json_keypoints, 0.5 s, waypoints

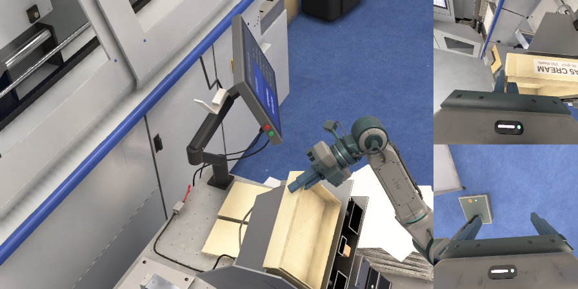R 353 -528 1252, 0 0 -100, 0 -100 0, 110. L 637 698 1312, 62 57 -54, -36 -39 -84, 5. Camera 145 1708 2443, 43 -62 -66, -87 -49 -10
{"right": {"points": [353.4, -528.4, 1371.9, 353.1, -463.5, 1251.9, 353.1, -593.5, 1252.0]}, "left": {"points": [563.0, 628.7, 1376.4, 632.7, 692.8, 1301.8, 641.7, 702.6, 1322.5]}}

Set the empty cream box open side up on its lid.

{"right": {"points": [353.1, -529.6, 1371.5, 353.0, -464.5, 1251.5, 353.0, -594.5, 1251.5]}, "left": {"points": [580.4, 517.9, 1449.5, 663.5, 591.1, 1402.1, 673.8, 587.6, 1418.9]}}
